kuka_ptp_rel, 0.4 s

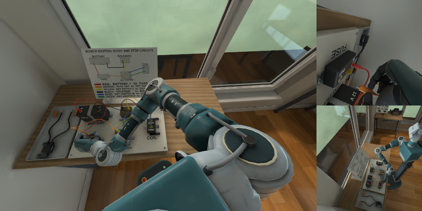R joints 66 5 -116 110 -19 -76 27, 435 198 108, 93 -6 -37, 7 100 1, 0, tips 18 36 106, 19 57 108, 7 45 66, -10 42 59, -22 41 53. Torso joints 757. Base. Head -29 57. Camera 114 -34 645, 47 -26 -84, -48 -88 0

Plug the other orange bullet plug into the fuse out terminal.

PTP_REL {A1 -0.06, A2 -0.16, A3 0.02, A4 0.15, A5 0.05, A6 -0.30, A7 -0.12}
